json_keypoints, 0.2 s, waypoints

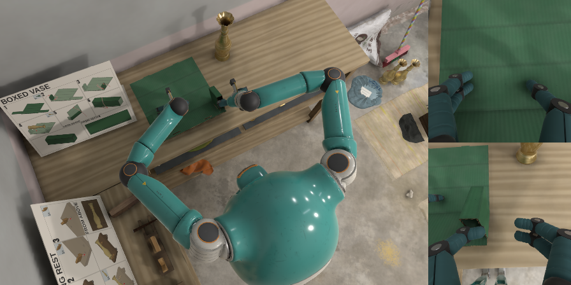R 516 -118 85, 53 0 -85, 0 -100 1, 44, tips 0 -31 129, 12 30 130, -12 30 131. L 613 111 22, 44 0 -90, -9 -99 -5, 92, tips 0 55 145, 12 -54 147, -12 -55 147. Base. Camera 33 247 1325, 26 -16 -95, -47 -88 3
{"right": {"points": [452.7, -117.2, 186.7, 515.9, -85.5, 84.6, 516.1, -149.6, 84.9], "thumb": [0.0, -30.8, 128.9], "index": [11.5, 30.3, 130.4], "middle": [-11.5, 30.5, 130.7]}, "left": {"points": [560.7, 110.4, 129.4, 608.2, 54.8, 18.9, 618.5, 166.6, 24.3], "thumb": [0.0, 55.4, 145.3], "index": [11.5, -53.8, 146.7], "middle": [-11.5, -54.5, 146.5]}, "base": [0.0, 0.0, 0.000]}

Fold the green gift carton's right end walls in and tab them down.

{"right": {"points": [476.7, -117.1, 197.6, 540.3, -84.9, 95.6, 540.0, -150.8, 95.9], "thumb": [0.0, -32.7, 129.9], "index": [11.5, 30.1, 130.2], "middle": [-11.5, 30.4, 130.3]}, "left": {"points": [560.8, 111.1, 113.4, 606.1, 56.1, 1.5, 617.0, 168.8, 8.0], "thumb": [0.0, 56.5, 145.1], "index": [11.5, -53.4, 146.4], "middle": [-11.5, -51.6, 147.5]}, "base": [-0.1, 0.0, 0.000]}
